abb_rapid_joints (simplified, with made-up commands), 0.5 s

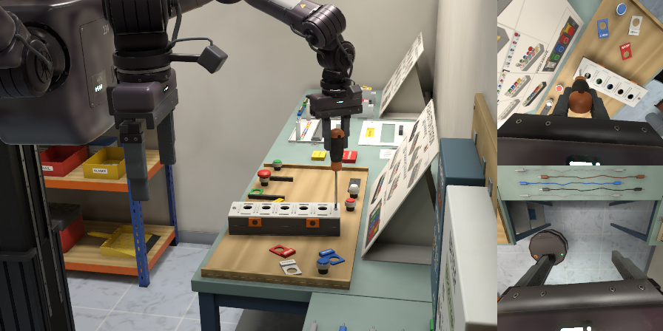R joints 2 138 -7 102 -74 46 104, 377 -485 428, 0 0 -100, 0 -100 0, 110. L joints 111 23 -129 72 -66 27 -110, 592 208 230, 1 1 -100, -92 -39 -1, 31. Torso joints 859. Base. Camera 612 -1199 711, -15 92 -35, 99 14 -4
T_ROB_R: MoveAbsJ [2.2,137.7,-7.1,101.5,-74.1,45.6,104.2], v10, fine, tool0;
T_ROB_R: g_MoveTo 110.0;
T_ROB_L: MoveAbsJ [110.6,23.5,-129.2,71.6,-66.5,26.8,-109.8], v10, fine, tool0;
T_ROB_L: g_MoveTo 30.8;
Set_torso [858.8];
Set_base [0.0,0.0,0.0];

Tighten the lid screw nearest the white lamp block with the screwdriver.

T_ROB_R: MoveAbsJ [2.5,137.8,-7.2,101.5,-74.2,45.8,104.0], v10, fine, tool0;
T_ROB_L: MoveAbsJ [109.6,24.5,-126.9,71.6,-68.4,25.2,-116.1], v20, fine, tool0;
T_ROB_L: g_MoveTo 21.7;
Set_torso [857.7];
Set_base [0.1,-0.1,0.0];
